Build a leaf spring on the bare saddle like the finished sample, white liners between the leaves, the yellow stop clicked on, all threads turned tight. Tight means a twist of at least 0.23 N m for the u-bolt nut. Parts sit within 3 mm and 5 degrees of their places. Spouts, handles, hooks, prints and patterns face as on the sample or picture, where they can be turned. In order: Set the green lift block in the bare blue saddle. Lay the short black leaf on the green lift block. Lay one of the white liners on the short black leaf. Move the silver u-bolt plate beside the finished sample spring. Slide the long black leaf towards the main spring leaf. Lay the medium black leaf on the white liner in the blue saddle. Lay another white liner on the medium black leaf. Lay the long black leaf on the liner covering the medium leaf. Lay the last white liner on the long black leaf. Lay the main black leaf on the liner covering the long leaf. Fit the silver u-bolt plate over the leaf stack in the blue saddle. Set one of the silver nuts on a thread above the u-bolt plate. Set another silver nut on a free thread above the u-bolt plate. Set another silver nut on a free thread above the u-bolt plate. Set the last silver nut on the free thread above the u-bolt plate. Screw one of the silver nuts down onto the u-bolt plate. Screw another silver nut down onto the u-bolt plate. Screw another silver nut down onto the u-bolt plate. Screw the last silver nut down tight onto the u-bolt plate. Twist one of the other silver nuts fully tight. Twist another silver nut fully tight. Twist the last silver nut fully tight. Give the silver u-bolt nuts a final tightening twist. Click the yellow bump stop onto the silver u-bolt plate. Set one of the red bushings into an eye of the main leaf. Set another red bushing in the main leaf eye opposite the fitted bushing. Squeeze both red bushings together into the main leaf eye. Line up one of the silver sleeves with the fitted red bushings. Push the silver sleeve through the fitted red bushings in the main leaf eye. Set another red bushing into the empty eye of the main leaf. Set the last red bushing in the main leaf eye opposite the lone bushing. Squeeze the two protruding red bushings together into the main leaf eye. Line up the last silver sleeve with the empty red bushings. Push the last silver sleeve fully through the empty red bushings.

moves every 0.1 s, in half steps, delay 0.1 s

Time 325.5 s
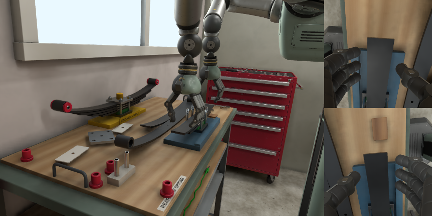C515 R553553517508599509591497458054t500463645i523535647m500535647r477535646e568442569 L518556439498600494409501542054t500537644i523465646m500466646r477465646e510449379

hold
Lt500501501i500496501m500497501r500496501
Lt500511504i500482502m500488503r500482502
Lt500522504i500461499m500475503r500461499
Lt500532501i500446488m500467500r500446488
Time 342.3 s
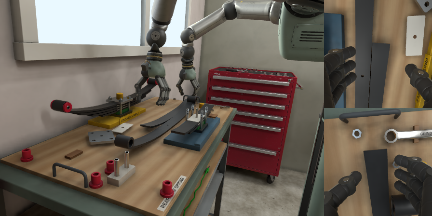C515 R536562583510598515591497458050t500465645i523533647m500533647r477533646e587449590 L488553476496598483409504541072t500551645i523462647m500461647r477462647e505446426

L503546497t500490500i500503500m500504500r500504500
L504524498t500490500i500502500
L504508498t500500499i500501500r500501500
Lt500497499i500503499m500504499r500503499
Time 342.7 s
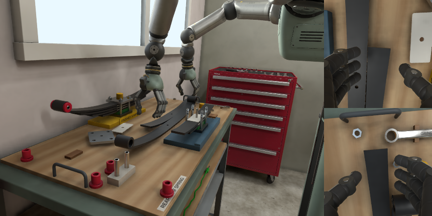C515 R536562583510598515591497458050t500465645i523533647m500533647r477533646e587449590 L488562476495598483409503541057t500540645i523466647m500466647r477466647e505450428

Lt500499500i500501500m500501500r500501500
Lt500495500
Lt500499500
Lt500496500i500502500m500502500r500501500
R501498497 Lt500499500i500499500m500500499r500499500
Lt500499500i500501500r500500499
R501498497 Lt500498500i500499500m500499500r500499500
hold
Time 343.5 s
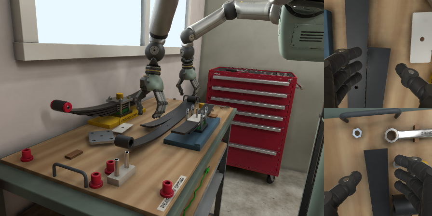C515 R536562583510598515591497458050t500465645i523533647m500533647r477533646e587449590 L488562476495598483409503541052t500536645i523467647m500467647r477467646e505450427

hold
R501506497 L502508499
R500516496 L503518501
R500528496 L503528503
R498534496e489532494 L504534505502500499500
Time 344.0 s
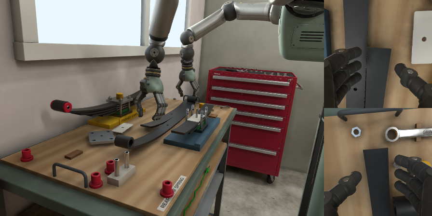C515 R535566582510598515591497458050t500465645i523533647m500533647r477533646e586452589 L488566476495598483409503541051t500535645i523467647m500467647r477466647e505453429

R501534497e496542500 L505534502
R501530497 L503528497
R504522498 L503520497
R502512499 L501512497
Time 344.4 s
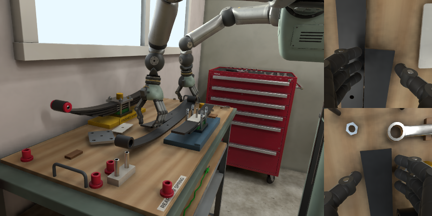C515 R535573582510598515591497458050t500465645i523533647m500533647r477533646e585458589 L489572477496599484409503541051t500535645i523467647m500467647r477466647e505457430

L500506496
hold
R502498499
Rt500502500i500498500m500498500r500499500 Lt500499500i500502500m500502500r500502500
Rt500505500i500495500m500495500r500495500 Lt500495500i500505500m500505500r500505500
Ri500495500 Lm500505500
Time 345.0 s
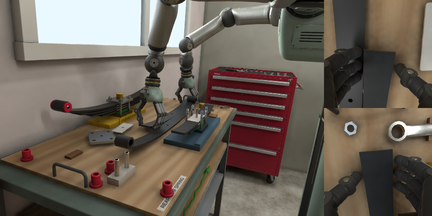C515 R535574582510598515591497458049t500466645i523533647m500533647r477533646e585459589 L488573476496599484409503541050t500535645i523468647m500467647r477467647e505458430

Rt500505500i500495500m500495500r500495500 Lt500495500i500505500m500505500r500505500
Rt500505500i500494500m500495500r500495500 Lt500495500i500505500m500505500r500505500
Rt500504499i500497499m500498500r500498500 Lt500501500i500501500m500501500r500505500
Rt500515496i500493498m500493498r500494499 Lt500494499i500503499m500503499r500502499
Rt500524492i500488497m500489497r500489497 Lt500484496i500508498m500508498r500507498
Rt500527490i500486496m500487496r500487496 Lt500474491i500512497m500513497r500511497
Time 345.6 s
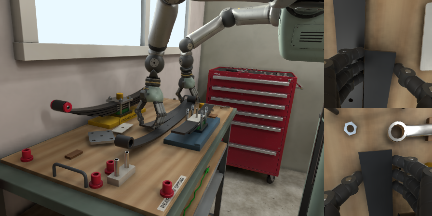C515 R535574582510598515591497458040t500470645i523528647m500528647r477528647e585459589 L488573476496599484409503541042t500532645i523472647m500472647r477472647e505458430

Rt500527490i500485496m500485496r500485496 Lt500473490i500514496m500514496r500513496
Lt500473490i500515496m500515496r500515496
Ri500485496 L504498498
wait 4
L504498498
hold
hold
R501480497 L504480498
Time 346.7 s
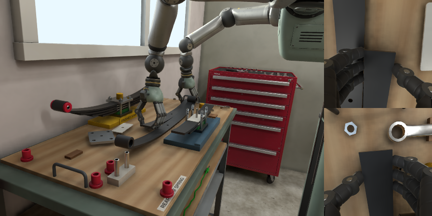C515 R535574583510598515591497458039t500471645i523528647m500528646r477528646e585459589 L489573476496599483409503541039t500529644i523473646m500473646r477473646e505458430

R501460497 L504460498
R501434497 L500436500
R503414497 L504416498
R505406491 L506406493
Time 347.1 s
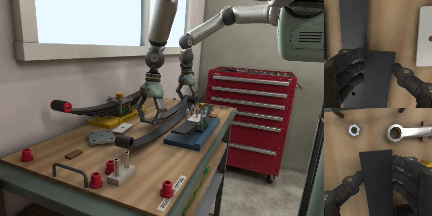C515 R535565583510598515591497458039t500471645i523528647m500528646r477528646e588452591 L488564476496599483409503541039t500529644i523473646m500473647r477473646e504451427

R508414483 L509414485
R512428468e505460498 L514430472
R516446453e495458489 L520448456
R523464435e488462483 L527466438
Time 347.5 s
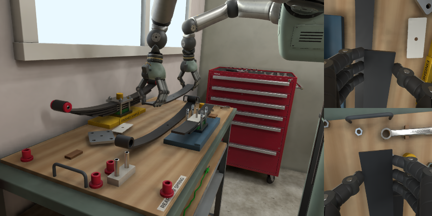C515 R537549578509598515591498458039t500471645i523528647m500528646r477528646e591442592 L491548472495599483409503541039t500529644i523473646m500473647r477473646e505441418

R530478421e483474481 L532480424
R535488412 L536490416
R535492407 L538492410
R535496407e466484469 L538494410
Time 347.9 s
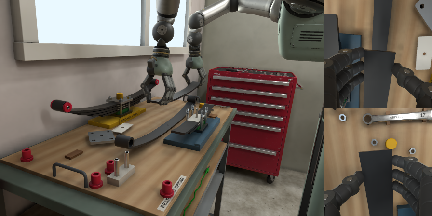C515 R544545561510598515591498458039t500471645i523528647m500528646r477528646e587439588 L497545455495599484409502541039t500529644i523473646m500473647r477473646e506439400

R535494407498500501500e463478462 L538496410
R536494409e465490465 L539496412
R535494412e461500463 L538494415
R530494421e461504463 L536496424
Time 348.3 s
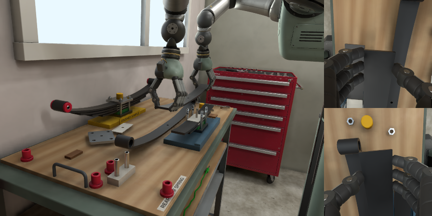C515 R551545542509598515591498458039t500471645i523528647m500528646r477528646e580436581 L505545435495599484409502541039t500529644i523473646m500473647r477473646e511440380

R527496433e466502465 L530496436
R520496452e475496469 L522496457
R511496471e486490478 L513494476
R505496487e493494490 L509494491499500498500
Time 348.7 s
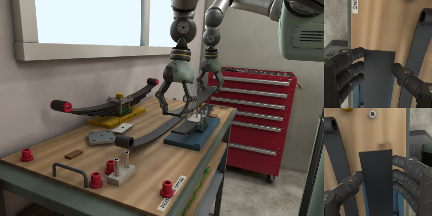C515 R556545529510598515591498458039t500471645i523528647m500528646r477528646e574435575 L510545422495599484409502541039t500529644i523473646m500473647r477473646e517442369

Re498496495
hold
hold
R501498497 L503500503
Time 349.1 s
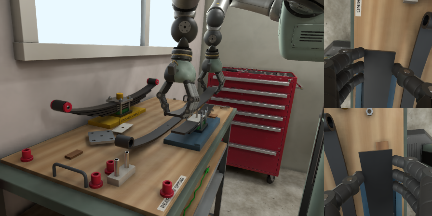C515 R557545528510598515591497458039t500471645i523528647m500528646r477528646e574435574 L510545422496599483409503540039t500529644i523473646m500473647r477473646e517442369

R503504497 L502504504500502500500
R504510498 L502508504
R502512499 L502510505
R502512499 L502508505
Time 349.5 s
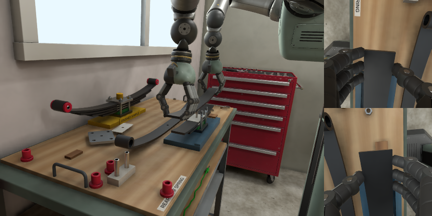C515 R557547528510598515591497458039t500471645i523528647m500528646r477528646e573437574 L510547422496599484409503541039t500529644i523473646m500473647r477473646e516443369

R500510500 L503508503e494500516
R500514500 L503514503
R502522499 L503522503
R502532499 L503532503
